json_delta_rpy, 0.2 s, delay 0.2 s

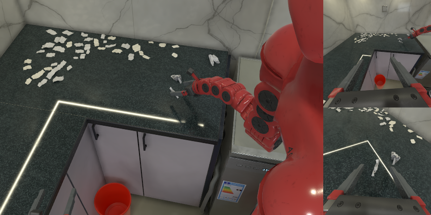R 422 -602 914, 63 -40 -67, -54 -84 0, 80. L 671 90 1163, 19 -91 -37, -97 -22 4, 80. Camera 304 393 2036, 12 -61 -79, -98 -20 0

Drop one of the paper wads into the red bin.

{"right": {"position": {"x": 2.2, "y": -0.1, "z": -4.7}, "rotation": {"roll": -0.2, "pitch": -0.1, "yaw": -0.3}}, "left": {"position": {"x": 0.5, "y": 0.1, "z": 0.1}}}
